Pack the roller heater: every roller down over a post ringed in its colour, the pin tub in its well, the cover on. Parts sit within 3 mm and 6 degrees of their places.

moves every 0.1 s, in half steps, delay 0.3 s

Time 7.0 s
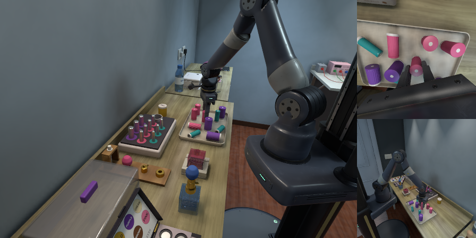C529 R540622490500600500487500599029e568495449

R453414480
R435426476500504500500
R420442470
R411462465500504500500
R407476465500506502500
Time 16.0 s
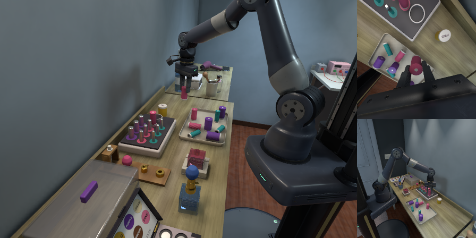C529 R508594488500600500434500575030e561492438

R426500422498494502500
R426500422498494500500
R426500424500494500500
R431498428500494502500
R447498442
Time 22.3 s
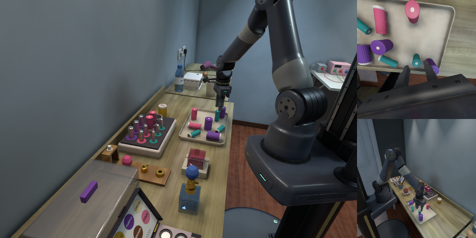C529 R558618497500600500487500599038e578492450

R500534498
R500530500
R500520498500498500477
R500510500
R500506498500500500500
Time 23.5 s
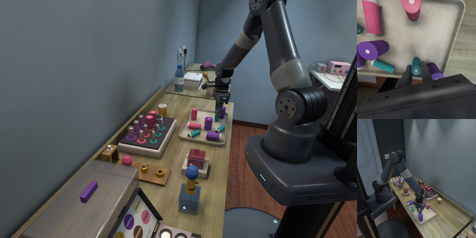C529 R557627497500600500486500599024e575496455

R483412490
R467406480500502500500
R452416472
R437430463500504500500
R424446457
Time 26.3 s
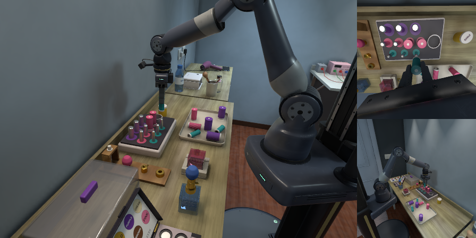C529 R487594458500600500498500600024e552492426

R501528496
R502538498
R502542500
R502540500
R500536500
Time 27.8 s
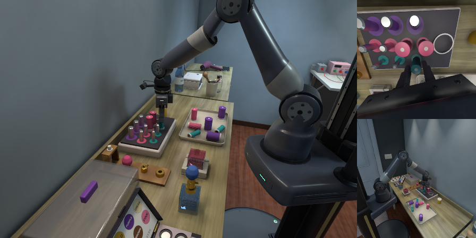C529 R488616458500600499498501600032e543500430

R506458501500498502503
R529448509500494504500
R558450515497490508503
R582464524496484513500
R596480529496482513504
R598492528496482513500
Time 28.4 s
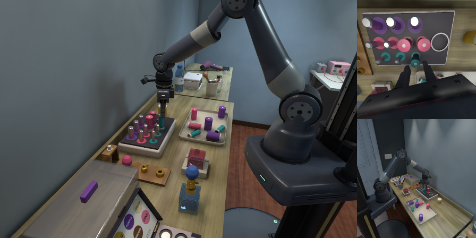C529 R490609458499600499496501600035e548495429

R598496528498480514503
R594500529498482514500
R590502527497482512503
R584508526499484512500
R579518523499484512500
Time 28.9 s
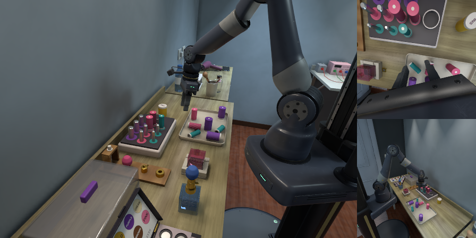C529 R517604466485599494478503597044e570485430

R573534521499486510500
R563548521499488508500
R540550513501492506500
R521546506500494504503
R506526501
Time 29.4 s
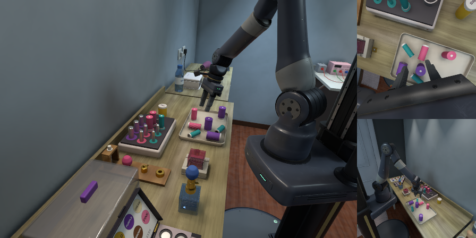C529 R538609473475596489464501593047e579485438

hold
hold
R500500498
hold
hold
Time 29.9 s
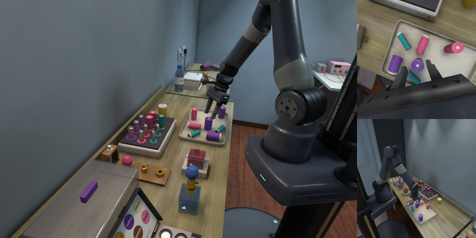C529 R542617474472595489461500592050e578488443

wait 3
R498498498
hold
hold
R500500500
hold
R500502500
R502510500
R502520502
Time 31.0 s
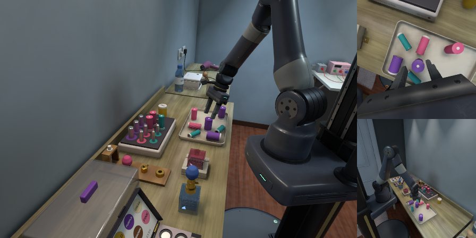C529 R542617474473596489461500592050e577488443

R502530502
R502536502
R502532500
R500524498500500500478
R500514498
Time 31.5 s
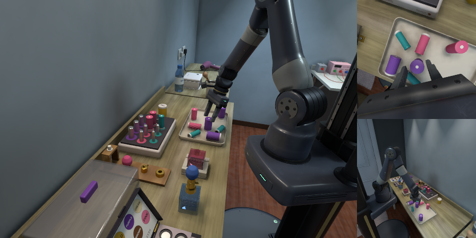C529 R542623474473595488461500592050e575491448

hold
hold
hold
hold
hold
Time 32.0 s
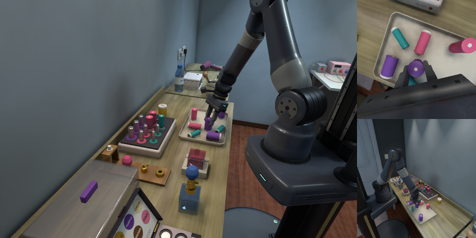C529 R543627474473595488461500592037e574493451

R500480500
R498456500
R492430497502502500500
R481412494
R463408492500506498500
R447416492498508498500
R428430489498510500500
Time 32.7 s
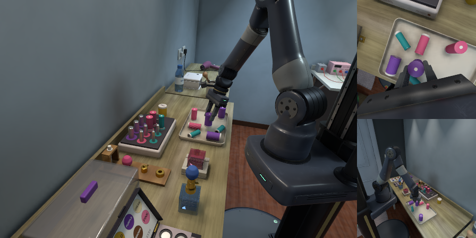C529 R541616474473596490462499592037e578486439

R412444489500512502500
R404462486500512502500
R399474484500514500500
R399486484500514500500
R398494486500514502500
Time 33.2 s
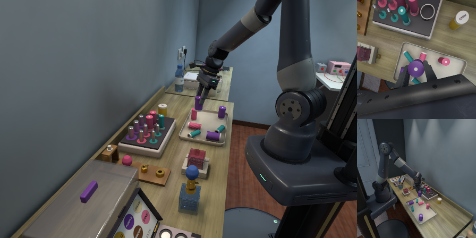C529 R526598472473596491469500595037e578482429

R396498487500514502500
R395500485500514502500
R395500485500514502500
R400498486498514502500
R399498484498514502500
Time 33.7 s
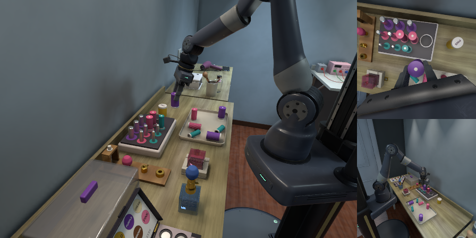C529 R498594468472596495482500598037e566486429

R406500485500514502500
R426500489500510502500
R449498492500508502500
R475496497
R494498499
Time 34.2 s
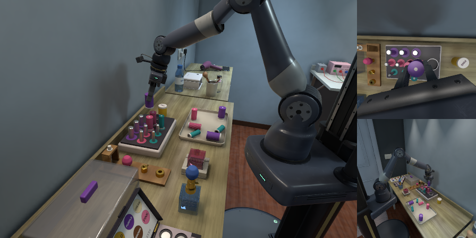C529 R470594464471596498495500600037e550494429

hold
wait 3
R504498501
hold
hold
hold
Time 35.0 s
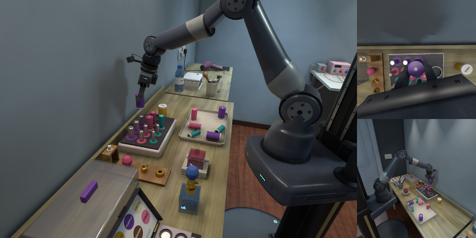C529 R463594463471596500498500600037e546497429

R502512500
R502526500
R502540500
R502544500
R502540500
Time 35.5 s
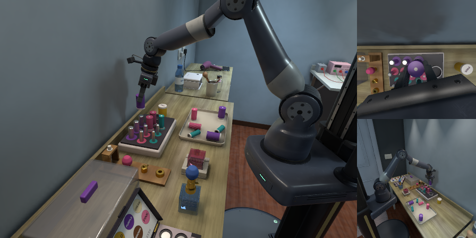C529 R463597464471596500498500600037e545498430

R502536500
R502542500
R502548500
R502546498
R502532500500500500510
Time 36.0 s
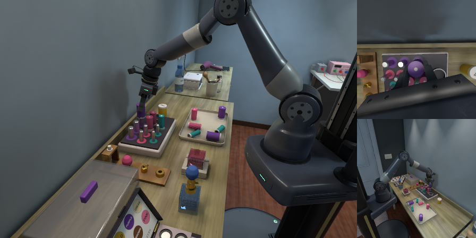C529 R463609464471596500498500600037e541503432

R502516500500500500508
R502504500
hold
hold
hold
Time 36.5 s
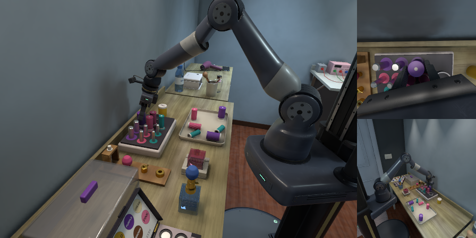C529 R463616463471596500498500600045e538506434

R502476500
R504452501
R515432508
R532426516501498496500
R562444533501496492500
R589470550501496488500
R600490556500496486500
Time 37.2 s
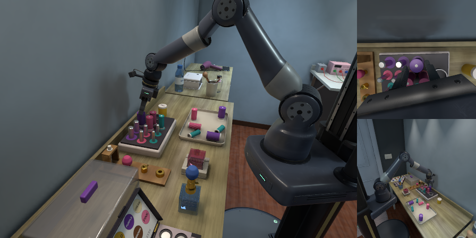C529 R465606465471596500498500600045e544500432

R602496556502494486500
R602498556502494486500
R604500558502496486500
R602502558502496486500
R602506556500494486500
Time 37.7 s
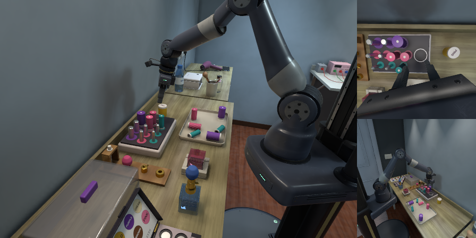C529 R489600478482598500493499600045e556494436

R599516554500494486500
R595528553502496486500
R582550544503496488500
R567568536501496490500
R539566521
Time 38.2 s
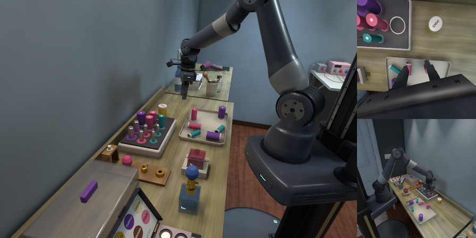C529 R516602493494600500488500599045e564493443

R515552508
R504528501
hold
hold
R500498498
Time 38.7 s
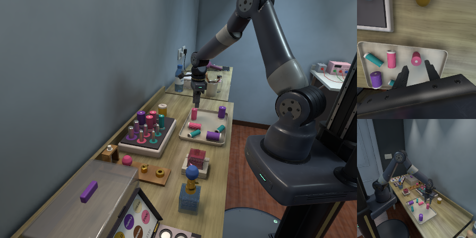C529 R528618500500600500486500599045e563499452

hold
hold
R500498498
R498500498
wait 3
R500506498
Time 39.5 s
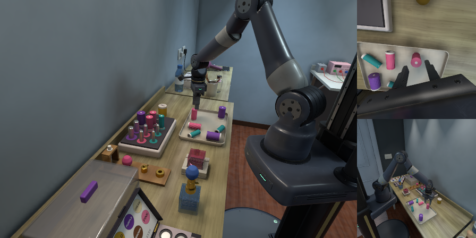C529 R528618500500600500486500599045e563499452

R500516496
R500528496
R500534498
R500530500
R502520500500500500476
R502510500
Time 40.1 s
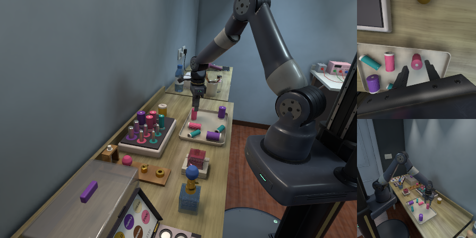C529 R528622499500600500486500599045e561501454

R500504500
R500500498
hold
hold
hold
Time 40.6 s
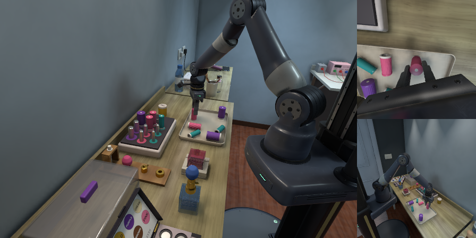C529 R528627499500600500486500599031e560503455

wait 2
R500482500
R500458498
R495430493
R490412483
R478408472500502500500
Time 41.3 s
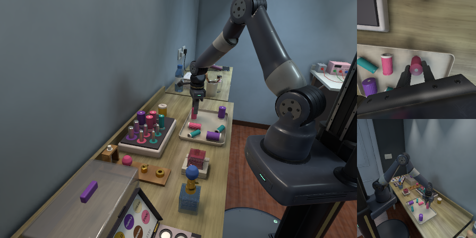C529 R527622499500600500486500599030e561501453

R467414460
R455430445500502500500
R446442434500504500500
R441462427
R436474423498504500500
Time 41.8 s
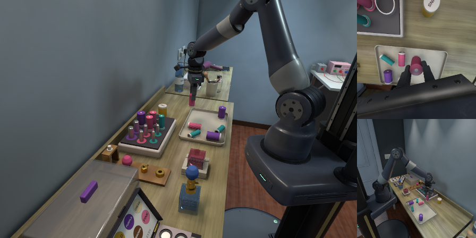C529 R520600490500600501488499599030e565490440

R434486421498504500500
R434494421500504500500
R432498420500504500500
R434498421
R434500421498504502500
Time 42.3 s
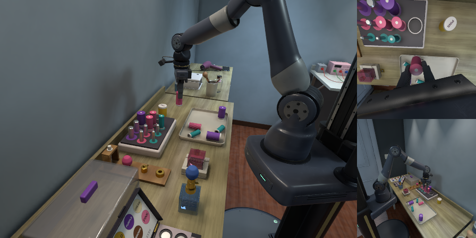C529 R502594470501600501492499600030e560488429

R434500421
R434500421500504500500
R434498419500504500500
R436500423498504502500
R439498429498504502500
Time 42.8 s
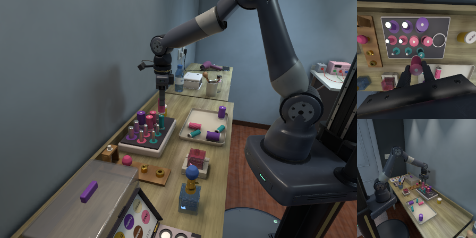C529 R484594449501600501495499600030e551491421

R451500442
R469500459
R485498480
hold
hold
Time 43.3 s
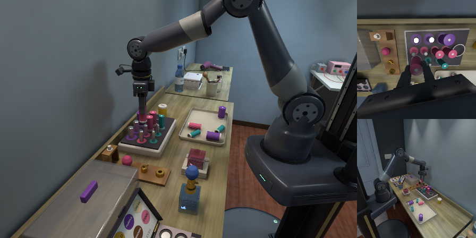C529 R469594432500600500498500600030e543496415

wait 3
R502498502
hold
R502498502
hold
hold
R502512502
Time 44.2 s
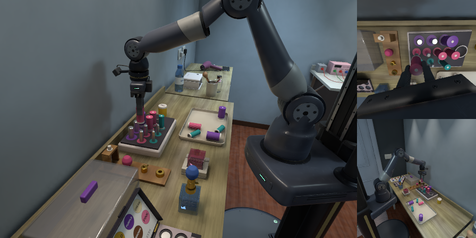C529 R469594431500600500498500600030e542496415

R504528501
R502540502
R502542500
R502540500
R502534500
R502540500
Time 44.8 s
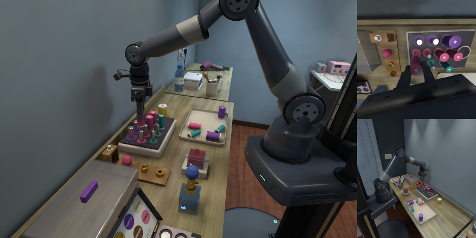C529 R469601432500600500498500600030e539499416

R502548500
R502546500
R502534500500500500510
R502518500500500500508
hold
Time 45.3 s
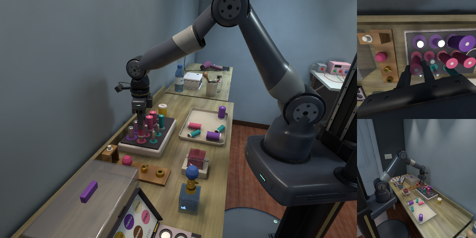C529 R469612431500600500498500600030e535503416

hold
hold
hold
R502478502
R506458503500500498500
R531446508499504492500
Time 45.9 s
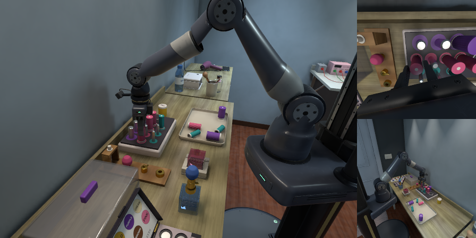C529 R469616431500600500498500600038e534504417

R559446517496506484503
R586462528493510477500
R603484532492512471500
R611496533494512466500
R613498535496512466500
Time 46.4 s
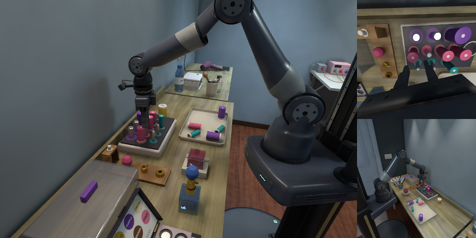C529 R478605434508600498501502600041e541498418

R611498535496512466500
R613496535496512466504
R611496535496512466500
R609498535498510466505
R611500535498510464500
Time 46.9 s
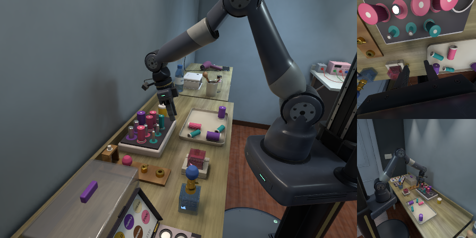C529 R507603443536593490513505599041e547495424

R607504533498510466506
R592528529501508472500
R575552523501506476500
R542558513500504486500
R517550506
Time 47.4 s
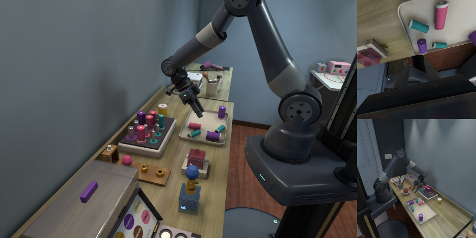C529 R536604452561578483524502597047e549497433

R504526501
hold
R502500500
hold
hold
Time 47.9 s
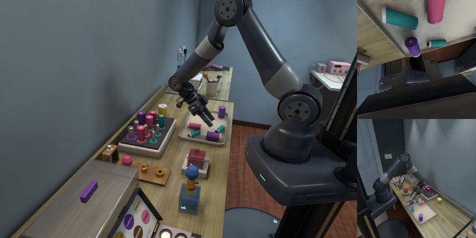C529 R543615454567572481527500596047e544503438

hold
R498500498
hold
R500500498500500498500
hold
hold
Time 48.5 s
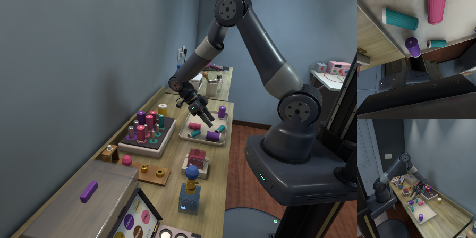C529 R543616454567572482527500596047e544503438

hold
R502510502
R502522502
R502538502
R500548500
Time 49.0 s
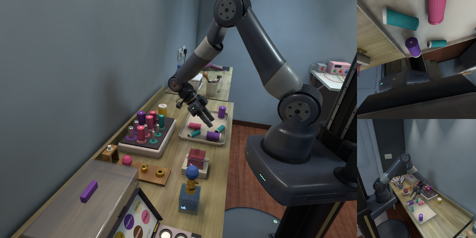C529 R543616454567572482527500596047e543504439

R500552500
R502550500
R502540500
R500526500500500502481
R500514500
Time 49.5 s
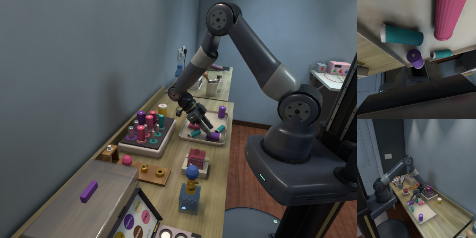C529 R543629454567571481527500596047e537513443

R502506500
hold
hold
hold
hold
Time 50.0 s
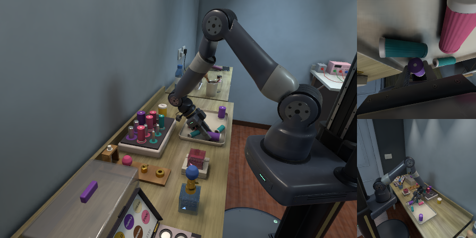C529 R543633454567572481527500596036e536515444

R502480500
R500454498502500500500
R492422499506502501500
R484404498511504505500
R469402498519508508500
R457410497527510509500
R449428496531512510500
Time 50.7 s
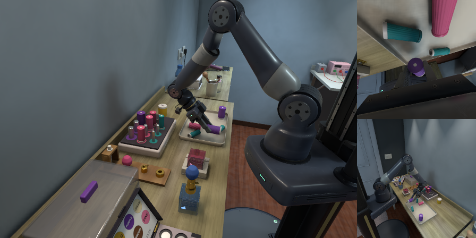C529 R541618454565574484528496596036e543504438

R447446496532514512500
R447458496532516514500
R445466499532516514500
R445474497532516516500
R445480497530516516500
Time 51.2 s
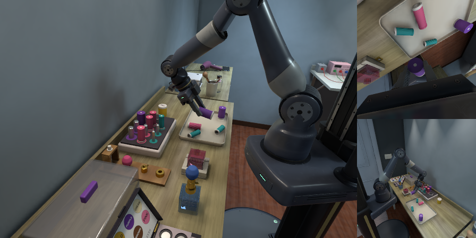C529 R528600454556583499541473587036e550493427

R447484498530516516500
R445486499530516518500
R447488498528516519500
R447490496527516521500
R445492497527516521500
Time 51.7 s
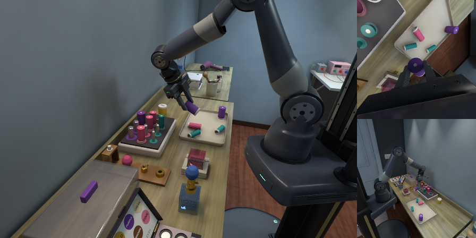C529 R513595453544588517558457569036e550492420

R445492497529516521500
R445494499527516523500
R447494498525516523500
R447492498525516523500
R445492499525516525500
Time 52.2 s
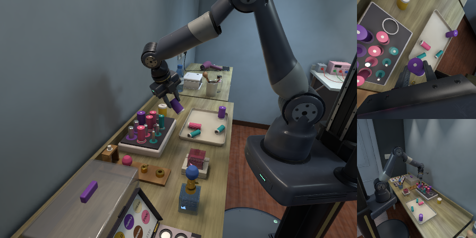C529 R498593453531589534576455547036e547493415

R445492497525514525500
R447494496523514525500
R445494497523516527500
R447492498523516527500
R447494498522514528500
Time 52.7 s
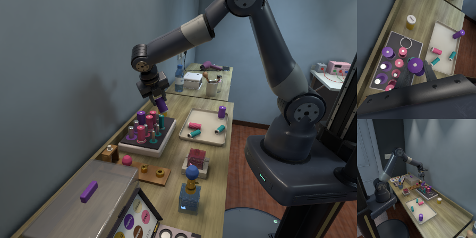C529 R483591452518584551590466526036e542496411

R445496497522512530500
R447498498520512530500
R451500498520512530500
R460506499515510524500
R473510497510506517500
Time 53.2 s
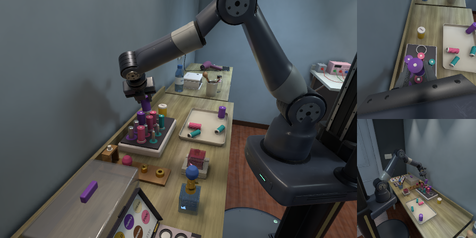C529 R468591451505575566599487508036e536501407

R488506499
hold
hold
hold
hold
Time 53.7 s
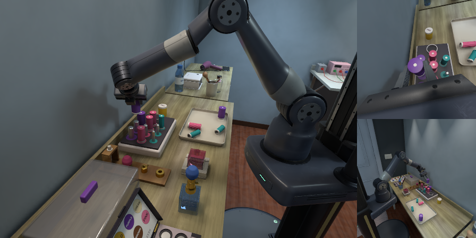C529 R461592451499569572600500502036e532504405

hold
hold
R504498501
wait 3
R500508500
R498520500
R496534500
R498540500
